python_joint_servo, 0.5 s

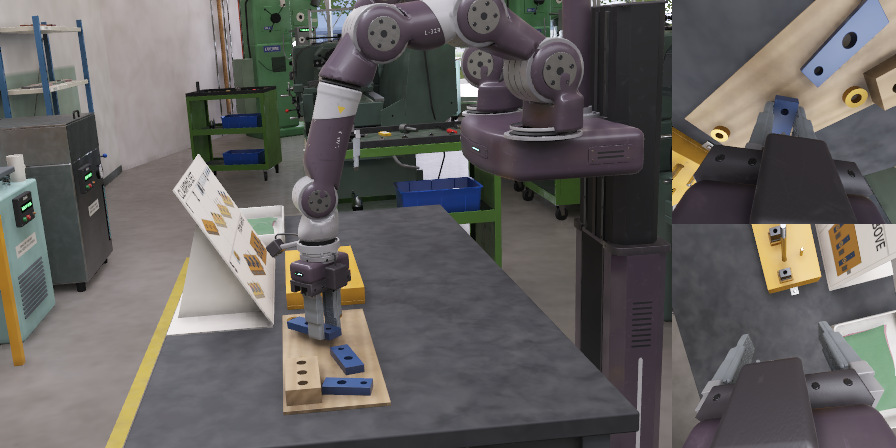R joints 37 27 40 77 31 55 -149, 411 -337 203, 7 48 -87, 100 -3 6, 94. L joints 13 54 29 79 -1 18 123, 456 280 31, 0 0 -100, 70 72 0, 30. Torso joints 823. Base. Camera 445 1486 506, -2 -97 -24, -100 3 -6
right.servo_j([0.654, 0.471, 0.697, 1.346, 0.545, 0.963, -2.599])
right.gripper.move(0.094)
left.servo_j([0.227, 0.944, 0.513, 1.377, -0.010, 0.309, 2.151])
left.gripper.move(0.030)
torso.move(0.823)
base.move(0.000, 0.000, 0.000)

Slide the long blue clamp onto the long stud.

left.servo_j([0.222, 0.799, 0.506, 1.474, -0.012, 0.364, 2.082])
left.gripper.move(0.022)
